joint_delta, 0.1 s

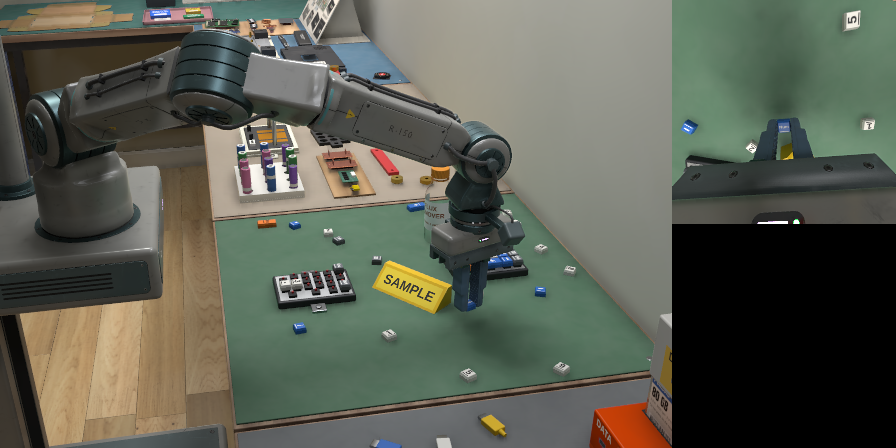R joints -122 -66 -124 77 -56 66 76, 606 -289 36, 0 0 -100, -95 -32 0, 16. Torso joints 478. Base. Camera 249 -1245 652, 15 88 -44, 98 -18 -2

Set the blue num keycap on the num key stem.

R534532526585490487448494 B500500500
